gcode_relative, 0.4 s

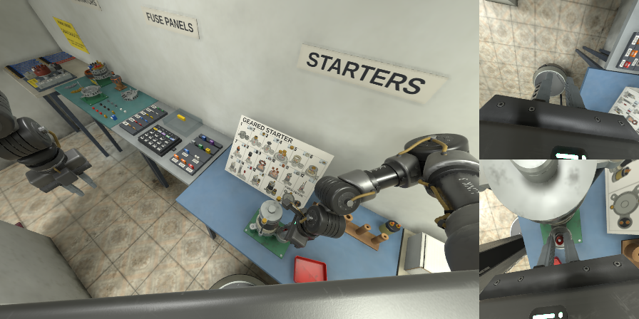R 317 -182 117, 19 24 -95, 82 -58 2, 18. L 424 440 301, 0 0 -100, 72 -69 0, 26. Base. Camera 126 -5 775, 62 -4 -78, -6 -100 0

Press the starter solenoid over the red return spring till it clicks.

T1 G91 G1 X0.0 Y-8.8 Z23.1 A-0.5 B0.0 C-1.5 S18.1
